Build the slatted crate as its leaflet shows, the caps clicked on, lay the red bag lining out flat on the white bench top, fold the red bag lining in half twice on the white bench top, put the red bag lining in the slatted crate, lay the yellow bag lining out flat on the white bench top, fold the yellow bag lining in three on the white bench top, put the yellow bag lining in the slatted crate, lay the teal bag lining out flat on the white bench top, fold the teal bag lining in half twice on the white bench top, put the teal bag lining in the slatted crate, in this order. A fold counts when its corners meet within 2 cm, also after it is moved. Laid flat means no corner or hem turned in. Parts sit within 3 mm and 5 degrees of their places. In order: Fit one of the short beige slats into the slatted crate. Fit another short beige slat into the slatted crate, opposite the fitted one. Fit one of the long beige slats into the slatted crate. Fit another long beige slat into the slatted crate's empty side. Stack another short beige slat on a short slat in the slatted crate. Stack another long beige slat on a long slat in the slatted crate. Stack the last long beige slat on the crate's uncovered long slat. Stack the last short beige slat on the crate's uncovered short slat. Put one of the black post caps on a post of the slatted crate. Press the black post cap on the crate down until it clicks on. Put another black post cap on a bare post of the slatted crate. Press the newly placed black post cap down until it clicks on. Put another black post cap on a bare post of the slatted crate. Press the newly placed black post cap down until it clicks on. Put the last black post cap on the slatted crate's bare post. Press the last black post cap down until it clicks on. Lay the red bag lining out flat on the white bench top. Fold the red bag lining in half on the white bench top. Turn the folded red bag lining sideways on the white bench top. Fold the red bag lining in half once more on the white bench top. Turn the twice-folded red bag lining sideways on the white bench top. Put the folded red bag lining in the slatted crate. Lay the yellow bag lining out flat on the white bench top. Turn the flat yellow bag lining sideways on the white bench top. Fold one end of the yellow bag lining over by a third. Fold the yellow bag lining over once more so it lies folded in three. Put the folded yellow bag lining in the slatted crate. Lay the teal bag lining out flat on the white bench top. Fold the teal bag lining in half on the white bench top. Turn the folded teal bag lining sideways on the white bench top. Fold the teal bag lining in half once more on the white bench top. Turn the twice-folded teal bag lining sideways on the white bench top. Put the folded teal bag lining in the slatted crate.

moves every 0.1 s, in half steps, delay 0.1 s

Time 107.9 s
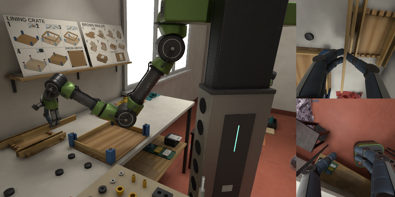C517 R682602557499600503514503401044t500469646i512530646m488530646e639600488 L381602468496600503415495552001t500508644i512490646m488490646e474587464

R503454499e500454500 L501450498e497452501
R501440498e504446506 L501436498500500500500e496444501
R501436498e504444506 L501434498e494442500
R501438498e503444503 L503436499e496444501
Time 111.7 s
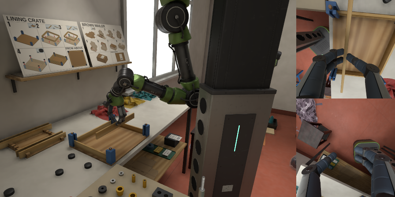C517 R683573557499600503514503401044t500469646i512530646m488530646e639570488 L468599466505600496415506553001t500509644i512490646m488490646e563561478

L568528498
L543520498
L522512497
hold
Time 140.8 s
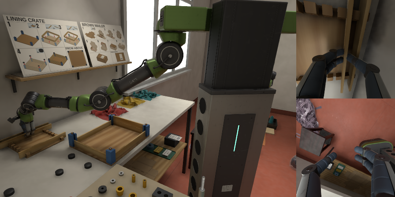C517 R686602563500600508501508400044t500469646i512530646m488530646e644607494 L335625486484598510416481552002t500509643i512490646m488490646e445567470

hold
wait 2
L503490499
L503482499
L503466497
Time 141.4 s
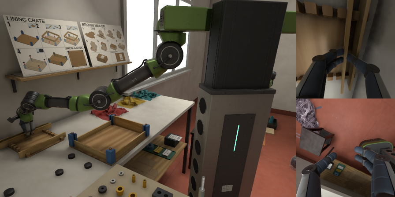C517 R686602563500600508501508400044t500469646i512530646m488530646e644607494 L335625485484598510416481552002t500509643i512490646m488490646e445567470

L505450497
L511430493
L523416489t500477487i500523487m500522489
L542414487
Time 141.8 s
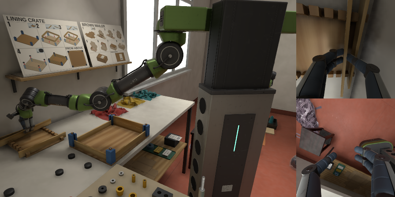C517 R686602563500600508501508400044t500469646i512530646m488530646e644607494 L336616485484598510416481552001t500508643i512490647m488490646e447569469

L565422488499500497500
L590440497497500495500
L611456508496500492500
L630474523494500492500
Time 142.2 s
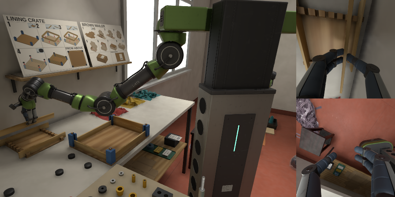C517 R687602562500600508501508400044t500469646i512530646m488530646e644607494 L344605484484598510416481552001t500508643i512490646m488490646e451575469

L637486532495500490500
L630496534495500490500
L612498530495502490500
L585500523
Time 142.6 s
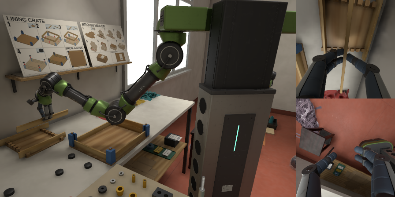C517 R687602563500600508501508400044t500469646i512530646m488530646e644607494 L367602489489599507416487552001t500508643i512490646m488490646e466589472

L560500516497500495500
L535500510
L518500504
Lt500478488i500523487m500523488
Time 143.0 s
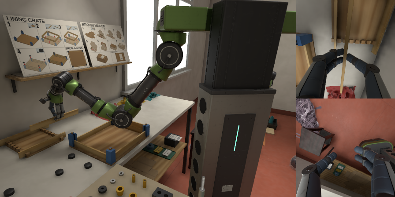C517 R687602563500600508501508400044t500469646i512530646m488530646e644607494 L377602491491599505415490552001t500508643i512490646m488490646e471593473

hold
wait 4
L501500498
hold
hold
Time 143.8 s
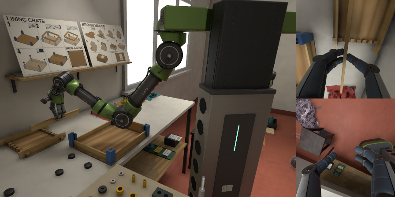C517 R686602563500600508501508400044t500469646i512530646m488530646e644607494 L377603491492600505415490552001t500508643i512490646m488490646e471593473

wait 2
R503496499 L503492499
R503482499e500484500 L503480499e498482499
R503464499e500466500 L503460499e498464499
R501446498e502450501 L501444498e498448499
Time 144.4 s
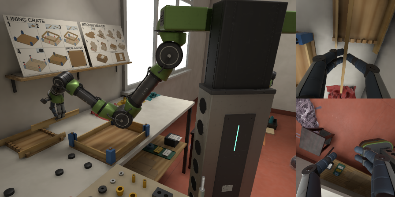C517 R687602563500600508501508400044t500469646i512530646m488530646e644607494 L377602491492600505415490552001t500508643i512490646m488490646e471592473

R501438496e503444503 L501434496e496442501
R501436496e503444503 L503434497e496442501
R503444499e500444500 L503442499t500479489i500524486m500524487e500444500
R503462499e494452494 L503460499e504454499
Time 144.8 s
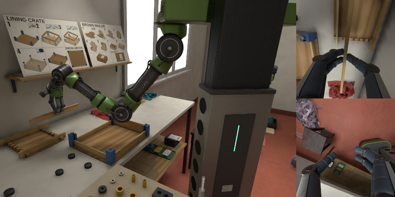C517 R686592562500600508501508400044t500469646i512530646m488530646e645598495 L377592491492600505415490552001t500508643i512490646m488490646e470583473

hold
hold
hold
hold
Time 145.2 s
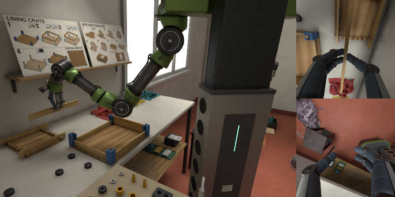C517 R687588562500600508501508400044t500469646i512530646m488530646e644592494 L377588491492600505415490552001t500509643i512490646m488490646e471578473

L515500501499500497500
L532506505
L562516510497502495500
L590526516494502492500
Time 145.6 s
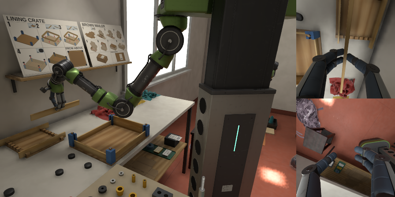C517 R686588562500600508501508400044t500469646i512530646m488530646e644592494 L381589492493600504415492552001t500509643i512490646m488490646e474579473

L613534522493500489500
L630538523492500487500
L637540525492500487500
L638540524492500487500
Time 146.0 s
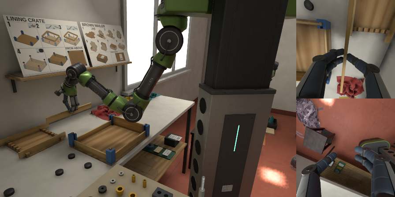C517 R687588563500600508501508400044t500469646i512530646m488530646e644592494 L398594495498600501415498553001t500509643i512490646m488490646e483585474

L630542523494500487500
L616540520494500487500
L588534515495500490500
L558526509
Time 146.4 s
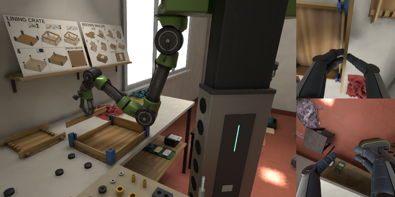C517 R687588562500600508501508400044t500469646i512530646m488530646e644592494 L419601499505600496415506553001t500509643i512490646m488490646e500590474

L530516504
hold
L504502499501500498500
Lt500480490i500524486m500524486
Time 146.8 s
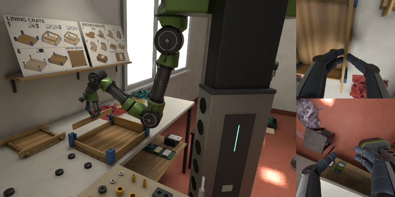C517 R687588562500600508501508400044t500469646i512530646m488530646e644592494 L424604500507600495415508553001t500509643i512490646m488490646e506592473

hold
hold
L501502498
L501506498501500503500
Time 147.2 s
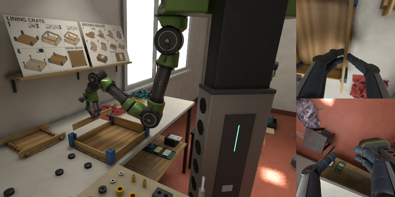C517 R687588562500600508501508400044t500469646i512530646m488530646e644592494 L424604500507600496416509553001t500509644i512490646m488490646e506592473

L501512498
L501516498503500505500
L499520497
L499522497503500505500
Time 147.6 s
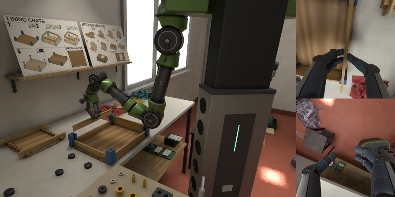C517 R687588562500600508501508400044t500469646i512530646m488530646e644592494 L424606500506600496415507553001t500509644i512490646m488490646e508592473

L501522498
L501520498
L501516498
L501512498
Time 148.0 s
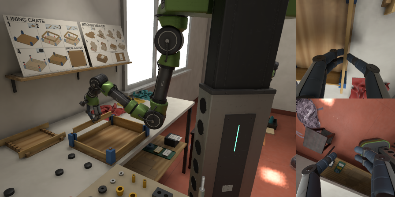C517 R687588562500600508501508400044t500469646i512530646m488530646e644592494 L424610500504600497415505553001t500509644i512490646m488490646e510593472

hold
L501502498
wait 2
L501504498
L501512498
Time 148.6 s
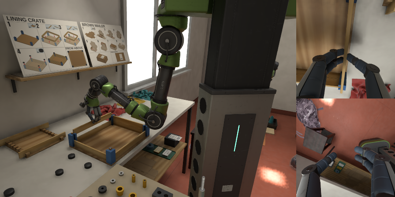C517 R687588562500600508501508400044t500469646i512530646m488530646e644592494 L424611500504600497415505553001t500509644i512490646m488490646e511593472

L501520498
L501524498499498502500
L501524498
L501522498t500485493i500519489m500519490
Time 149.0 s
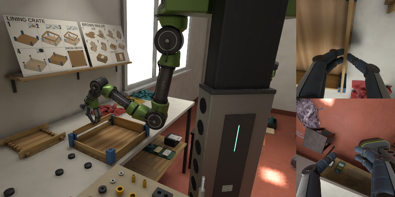C517 R687588563500600508501508400044t500469646i512530646m488530646e644592494 L424614500504600497415505553001t500509644i512490646m488490646e513593472

L501514498t500495498i500507497m500507497
L501508498t500501500i500499500m500499500
Lt500502500i500498500m500498500
hold
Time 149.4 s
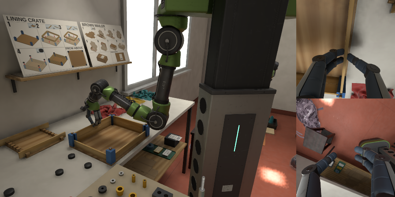C517 R687588563500600508501508400044t500469646i512530646m488530646e644592494 L424617500503600497415504552005t500511644i512489646m488489646e514593471

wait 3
Lt500499500
L501498498
L501494498t500499499
L497480497
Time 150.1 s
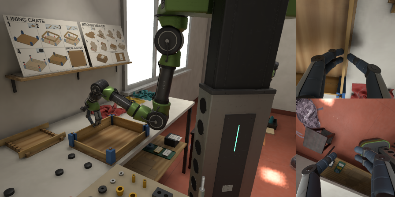C517 R687588563500600508501508400044t500469646i512530646m488530646e644592494 L424617500503600497415504552007t500512644i512488646m488488646e514593471

L491466495502500501500
L473450487503500503500
L451444477504500506500t500499500
L421444465504500508500
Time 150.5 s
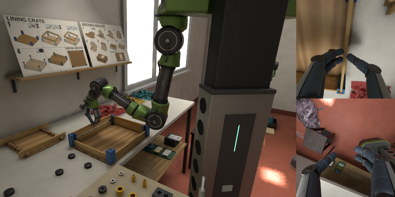C517 R687588563500600508501508400044t500469646i512530646m488530646e644592494 L422611499502600498415503552007t500511643i512487646m488487646e509592472

L397452454506500508500t500502501i500499500
L381460447507500511500t500503501m500499500
L372464442509500511500t500504502m500499501
L370468441508500513500
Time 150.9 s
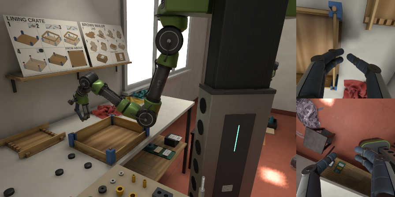C517 R687588563500600508501508400044t500469646i512530646m488530646e644592494 L405604493498600501415497552008t500512644i512487646m488487646e495589472

L368468440508500513500
L368468440508500513500
L368468440508500513500
L368468440508500513500
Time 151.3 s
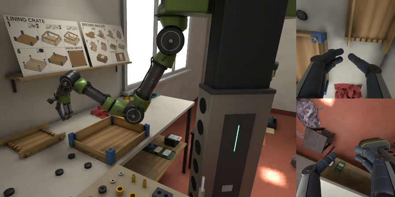C517 R687588562500600508501508400044t500469646i512530646m488530646e644592494 L383599483491599506415489552011t500515645i512487646m488486647e478582469

L370468441508500515500
L381470447506500513500
L398474453506500513500
L422478463
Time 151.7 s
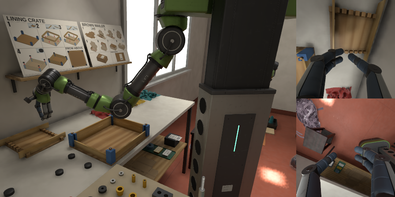C517 R686587562500600508501508400044t500469646i512530646m488530646e644592494 L364595475485598510416483552011t500515645i512487646m488487647e467575465

L448484474504500508500
L471490486
hold
hold
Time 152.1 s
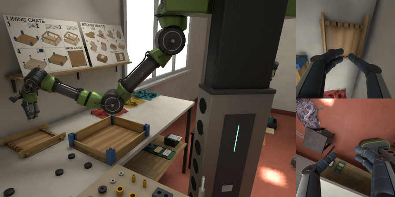C517 R686587562500600508501508400044t500469646i512530646m488530646e644592494 L353592471481598512417478551011t500515645i512487646m488487647e459568462

hold
hold
R503504499 L503502499
R503516499e500516500 L503512499e500516500
R503534499e500534500 L503530499e500534500
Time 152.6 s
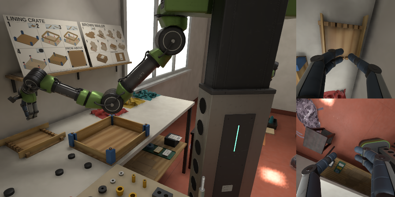C517 R686588562500600508501508400044t500469646i512530646m488530646e644592494 L352593471481597512417477551011t500515645i512487646m488487647e459569463

R503552499e499550497 L503550499e500550500
R503564499e494556494 L503562499e502558501
R503562499e496556494 L503560499e502556501
R503560499e495554496 L503556499e502556501
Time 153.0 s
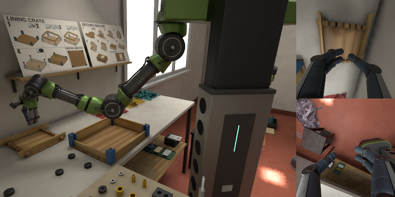C517 R687596563500600508501508400044t500469646i512530646m488530646e644598493 L352601471481597512417478551011t500515645i512487646m488487647e460575463

R503554499e499554497 L503552499e500554500
R501554498e498554499 L503552499e500554500
R501552498e500554500 L503550499e500554500
R501546498e505554504 L503542499e498552499
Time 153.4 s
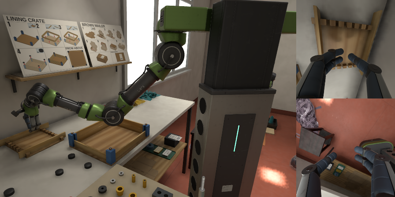C517 R686605563500600509501509400044t500469646i512530646m488530646e643607493 L352610471481597512417478551011t500515645i512487646m488487647e460584463

R503530499e508542507 L503528499e496540501
hold
hold
hold
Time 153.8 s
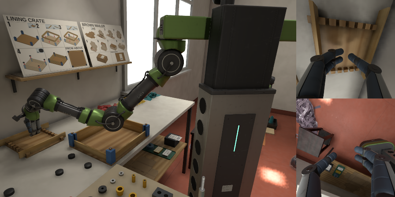C517 R686610563500600508501508400044t500469646i512530646m488530646e644615494 L352615471481597512417478551011t500515645i512487646m488487647e460591463

hold
L494498504
L483498511
L466500526
L450502540
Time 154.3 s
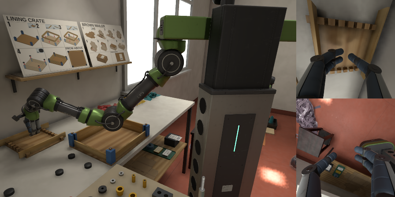C517 R686610562500600508501508400044t500469646i512530646m488530646e644615494 L351615471481597512417478551011t500515645i512487646m488487647e459591463

L433502555
L421502564
L421500566
L429500558
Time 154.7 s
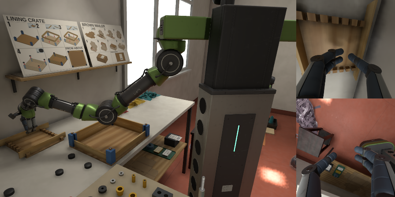C517 R686610563500600508501508400044t500469646i512530646m488530646e644615494 L341616479481598512417478551011t500515645i512487646m488487647e451582466

L445498545
L463498530
L480498516
hold
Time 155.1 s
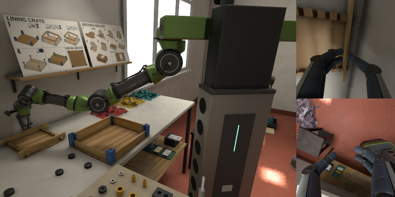C517 R686610563500600508501508400044t500469646i512530646m488530646e644615494 L330616488481598512417478551011t500515645i512487646m488487647e442569471

hold
hold
hold
L503506499
L502516501
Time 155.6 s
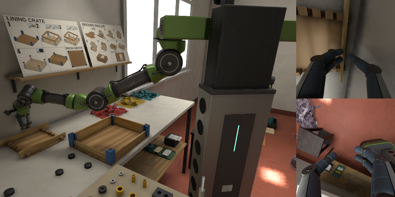C517 R686610563500600508501508400044t500469646i512530646m488530646e644615494 L330616489481597512417478551011t500515645i512487646m488487647e441569471

L501528503
L499536502
L499538502
L501534503
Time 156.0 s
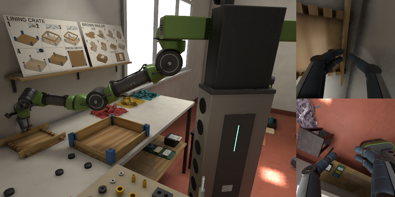C517 R686610563500600508501508400044t500469646i512530646m488530646e644615494 L329621489481597512417478551011t500515645i512487646m488487647e441568471

L502522501
L502512501
hold
hold
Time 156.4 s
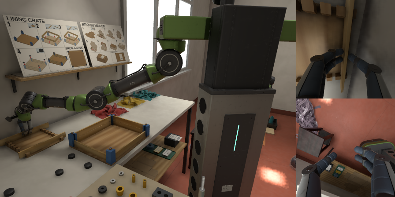C517 R686610563500600508501508400044t500469646i512530646m488530646e644615494 L329625490481597512417478551011t500515645i512487646m488487647e441568471

hold
Lt500496500i500503500m500505500
Lt500495500i500504500
Lm500506499
